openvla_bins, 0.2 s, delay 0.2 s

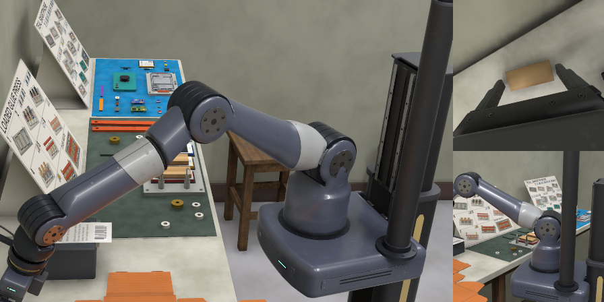R -408 295 1331, -43 80 42, 6 -44 90, 105. Base. Camera 900, 7 -90 -44

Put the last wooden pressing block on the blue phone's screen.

128 128 128 128 128 128 190 128 128 128
